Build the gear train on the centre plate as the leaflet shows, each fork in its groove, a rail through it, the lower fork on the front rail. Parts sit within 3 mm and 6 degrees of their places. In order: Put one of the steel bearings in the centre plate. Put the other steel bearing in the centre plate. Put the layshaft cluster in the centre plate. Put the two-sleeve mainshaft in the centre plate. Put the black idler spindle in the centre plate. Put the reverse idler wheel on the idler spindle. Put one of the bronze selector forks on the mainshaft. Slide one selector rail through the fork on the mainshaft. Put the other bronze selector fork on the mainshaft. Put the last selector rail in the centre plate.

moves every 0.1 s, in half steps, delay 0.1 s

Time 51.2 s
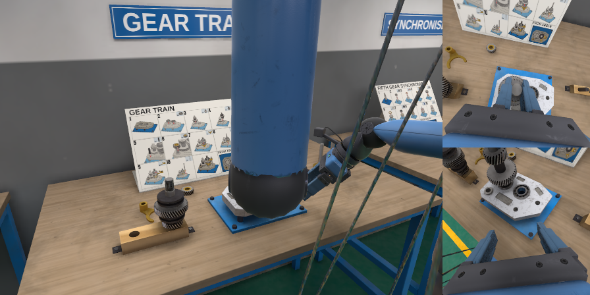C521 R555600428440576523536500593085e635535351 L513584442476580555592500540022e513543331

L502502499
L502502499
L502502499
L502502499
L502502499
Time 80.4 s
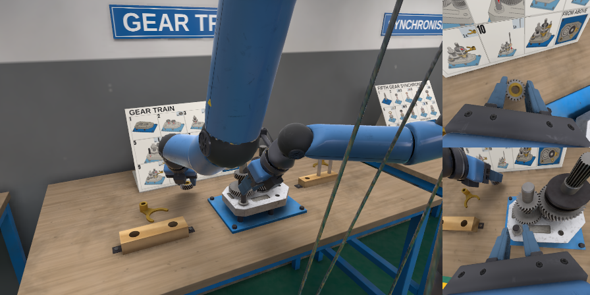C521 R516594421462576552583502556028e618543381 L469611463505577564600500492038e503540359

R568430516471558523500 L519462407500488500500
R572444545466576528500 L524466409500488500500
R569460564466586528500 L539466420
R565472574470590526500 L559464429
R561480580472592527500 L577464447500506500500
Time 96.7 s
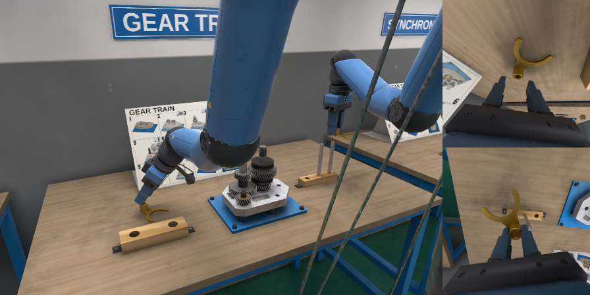C521 R595578484500600500427500431024e609541410 L438613441445583512479500402044e502541365

R477518432498434501500
R476518434499432498500
R475516437500432500500
R474516439500434500500
R474516439500434500500
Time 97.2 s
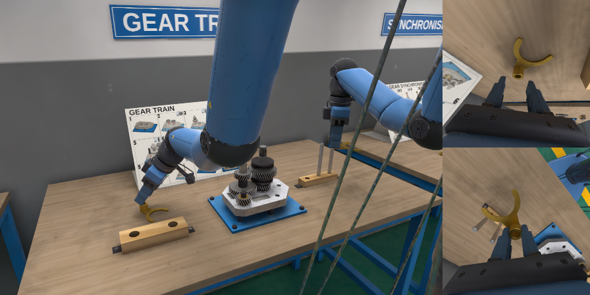C521 R588583465500600500484500401024e610545392 L438613441445583512479500402044e502541365

R474516439500434500500
R473516442498434501500
R472516445498434501500
R470514445500434500500
R471514447500434500500
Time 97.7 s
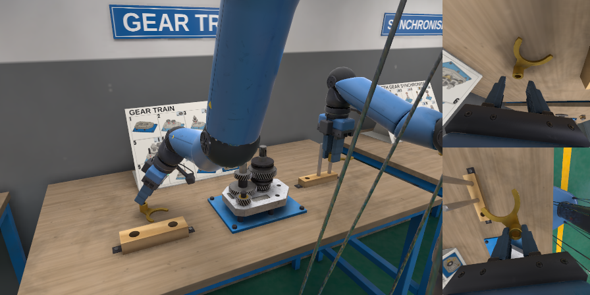C521 R581588449500600500547500411024e614545380 L438613441445583512479500402044e502541365

R470514450500434500500
R470514452500434500500
R469514453500434500500
R467512453499434503500
R466512456498434501500
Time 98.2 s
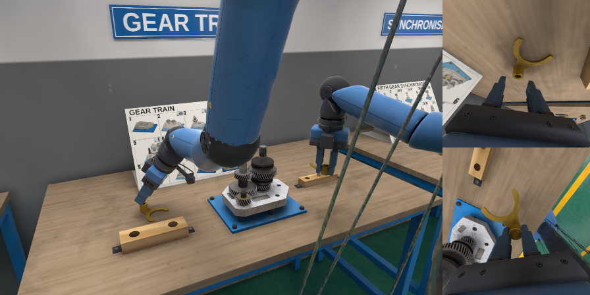C521 R572592435500600500591500458024e620545373 L438613441445583512479500402044e502541365

R465514459500434500500
R461514460500434500500
R453514462499434503500
R445516467499436503500
R435514486500450500500
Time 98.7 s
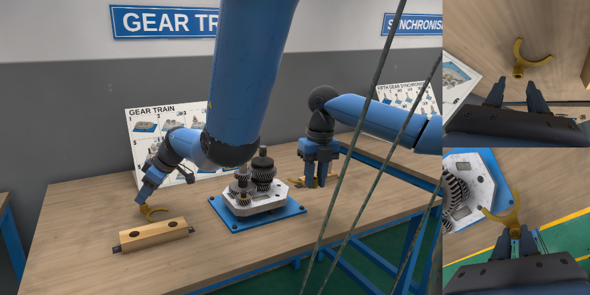C521 R560597424500600500598500521024e623545374 L438613441445583512479500402044e502541365

R428510509500466500500
R440504524501482502500
R462500527
R484498518
R496498506500502500500
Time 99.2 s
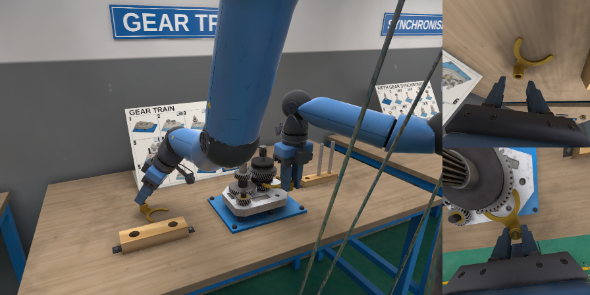C521 R545599428500600500591500542024e612545382 L437613441445583512479500402044e502541365

hold
hold
hold
R499498503
R498496505
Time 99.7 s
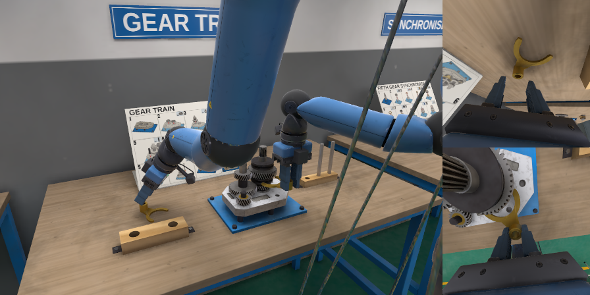C521 R546599428500600500591500542024e611545383 L438613441445583512479500402044e502541365

R494496507
R493498505
R493500505
R494500507
R494498507
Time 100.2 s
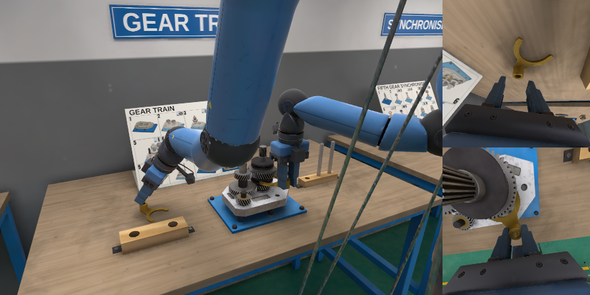C521 R544599429500600500591500542024e610545384 L438613441445583512479500402044e502541365

R492498508
R492498508
R494498507
R494498507
R492498508501498502500
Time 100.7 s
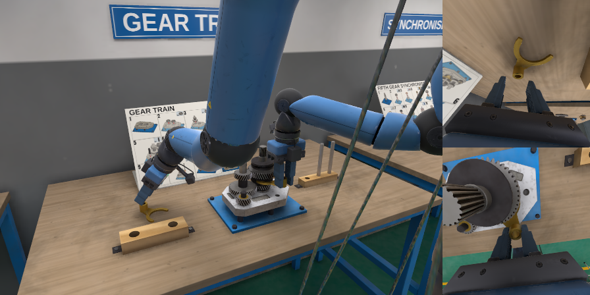C521 R542599432500600500591500542024e608545386 L438613441445583512479500402044e502541365

R492498508
R494498507
R494498507
R494498507
R495498504
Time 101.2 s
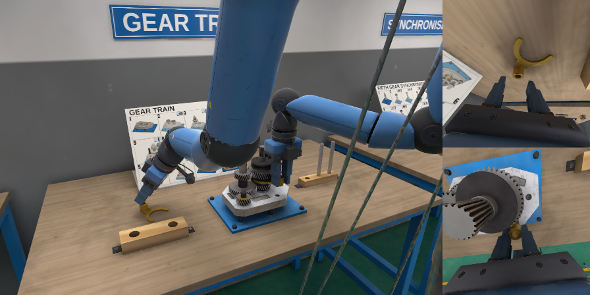C521 R540599434500600500591500542024e606545387 L438613441445583512479500402044e502541365

hold
hold
R500498500500500500510
hold
hold
hold
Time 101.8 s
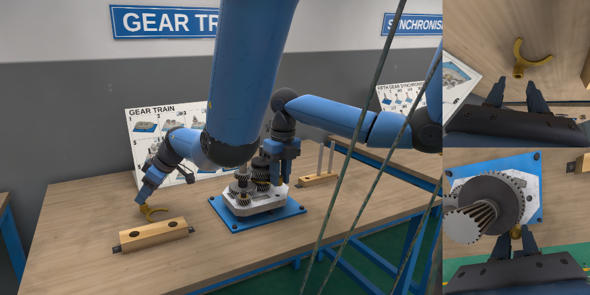C521 R540599434500600500591500542032e605545388 L438613441445583512479500402044e502541365

hold
R501488497 L499506498
R502472499 L497514499
R502450504501502502500 L493520499
R506430508503502503500 L491524499500502500460
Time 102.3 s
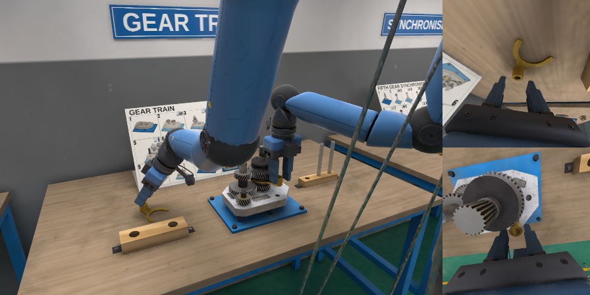C521 R540595434500600500591500542034e605545388 L437615441445583512479500402044e502541365

R521426524511506506500 L494522501499502498460
R538434542518514512500 L496518502500500500460
R552456556522518515500 L497510499
R561480565523520512500
R565494570525522509500 L500498500500500500468
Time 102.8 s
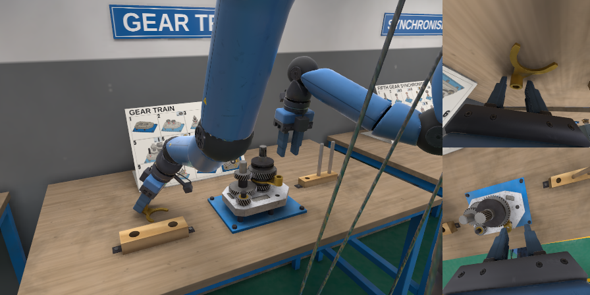C521 R547578443491599513594504534034e609545385 L436620441445583512478500402032e500539368

R568500571527522508500
R568500573527522506500
R570498572528522505500
R573500573531520502500
R574502575530518498500
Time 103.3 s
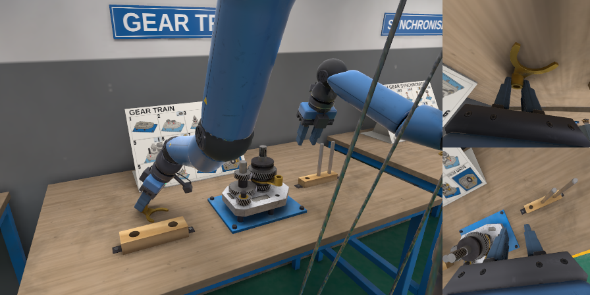C521 R566577463489592538599505515034e616545377 L435620441445583512478500402024e500539368

R572510576529518496500
R568520573526516495500
R552522554517512495500
R530520535509508496500
R514514518
